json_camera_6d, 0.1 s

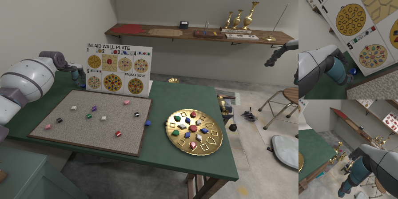R 552 -118 568, 0 74 67, -11 -67 74, 119, tips 21 -13 152, 30 130 154, 6 130 155. L -461 -119 922, -5 71 70, -9 70 -71, 19, tips 21 -30 153, 23 -86 155, 9 -54 93. Base. Camera 1434, 0 -74 -67
{"right": {"position": [0.552, -0.118, 0.568], "rotation": [-0.994, 0.073, -0.081, -0.109, -0.667, 0.737], "gripper": 0.119, "thumb": [0.021, -0.013, 0.152], "index": [0.030, 0.130, 0.154], "middle": [0.006, 0.130, 0.155]}, "left": {"position": [-0.461, -0.119, 0.922], "rotation": [0.994, 0.105, -0.029, -0.094, 0.695, -0.713], "gripper": 0.019, "thumb": [0.021, -0.030, 0.153], "index": [0.023, -0.086, 0.155], "middle": [0.009, -0.054, 0.093]}, "base": [0.000, 0.000, 0.000]}

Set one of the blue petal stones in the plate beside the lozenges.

{"right": {"position": [0.552, -0.118, 0.568], "rotation": [-0.994, 0.073, -0.080, -0.109, -0.666, 0.738], "gripper": 0.119, "thumb": [0.021, -0.013, 0.152], "index": [0.030, 0.130, 0.154], "middle": [0.006, 0.130, 0.155]}, "left": {"position": [-0.460, -0.116, 0.925], "rotation": [0.992, 0.117, -0.041, -0.111, 0.700, -0.705], "gripper": 0.020, "thumb": [0.021, -0.030, 0.153], "index": [0.022, -0.086, 0.155], "middle": [0.009, -0.054, 0.093]}, "base": [0.000, 0.000, 0.000]}
